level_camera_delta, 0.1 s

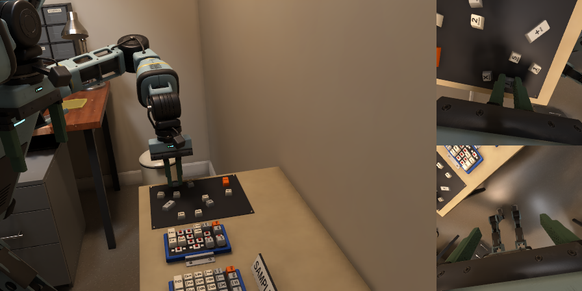R -323 264 634, 0 100 0, -21 0 -98, 110. L -153 521 970, 2 99 -11, -98 0 -20, 16. Base. Camera 546, -3 40 92, 100 6 0

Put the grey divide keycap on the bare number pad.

R500500500 L506485485500500500496 B500500500
